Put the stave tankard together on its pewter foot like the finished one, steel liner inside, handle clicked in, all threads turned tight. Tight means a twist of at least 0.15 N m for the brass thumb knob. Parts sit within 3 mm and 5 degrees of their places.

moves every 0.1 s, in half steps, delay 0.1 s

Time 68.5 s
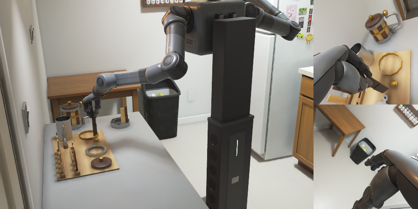C520 R631568800500600500451500587096t517487622i529606623m506607625r482607621e681570714 L418655643497600501577503436000t517461623i524444625m506445625r487458557e511581584

L542498584502554500500
L542498586502556500500
L542498586502556500500
L540498584502554500500
L540498584502554500500
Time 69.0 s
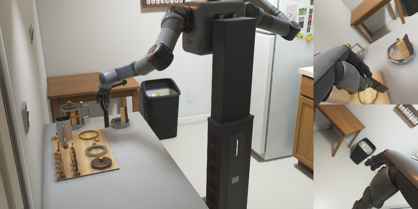C520 R631568800500600500451500587096t517487622i529606623m506607625r482607621e681570714 L428655664498600503539503408000t517461623i524444625m506445625r487458557e493571583

L539500582502552500500e431490528
L535506575502546500500e441504533
L527512561502538500500e451510534
L517520540502526500500e467516530
L508526519500514500500e484520522
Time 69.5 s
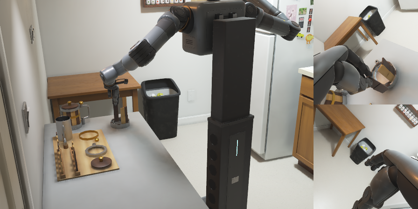C520 R631568800500600500451500587096t517487622i529606623m506607625r482607621e681570714 L438658685499600505496504400000t517461623i524444625m506445625r487458557e479572591

L505518508e495514511
hold
hold
L500500500
hold
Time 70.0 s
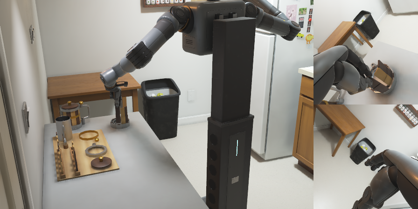C520 R631568800500600500451500587096t517487622i529606623m506607625r482607621e681570714 L439660686499600504494504400000t517461623i524444625m506445625r487458557e478574592

L500502504
L499502508
L499502512498500500500
L499502510
L499506508
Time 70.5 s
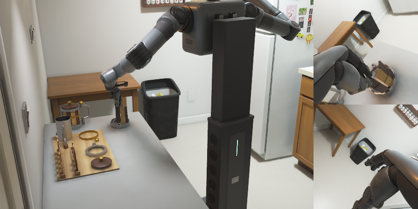C520 R631568800500600500451500587096t517487622i529606623m506607625r482607621e681570714 L439661688499600503494503400000t517461623i524444625m506445625r487458557e477575594

L501508508
L501508506
L500510502
L500508500
L502504498
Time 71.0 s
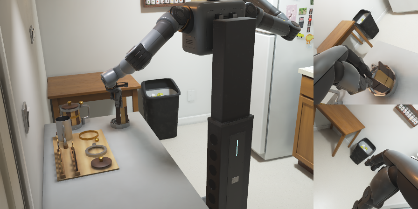C520 R631568800500600500451500587096t517487622i529606623m506607625r482607621e681570714 L439663689499600503494503400000t517461623i524444625m506445625r487458557e477577595

L502504498
L500506498
L500508500
L500510500
L500512500
